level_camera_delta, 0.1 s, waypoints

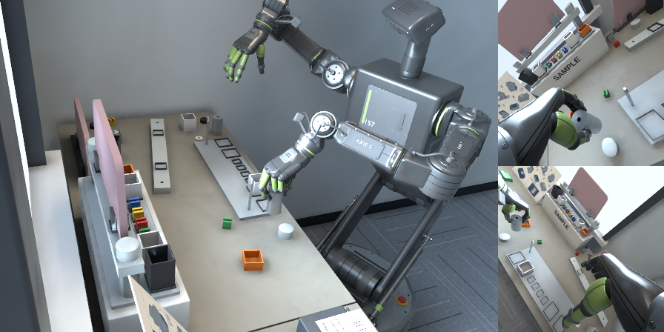R 55 549 1393, 0 100 0, -70 0 -72, 96, tips 15 -12 123, 21 106 124, 4 106 125, -13 107 122, -28 104 102. L 145 732 1042, 1 100 -1, 92 -1 38, 31, tips 14 -23 124, 24 -68 125, 6 -69 125, -10 -41 57, -21 -41 52. Base. Camera 879, 5 53 85, 99 -10 0

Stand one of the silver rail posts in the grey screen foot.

R501500499500500500500 L449442582501501501486t503473492i498514496m500513495r500500499l500499499 B500500500
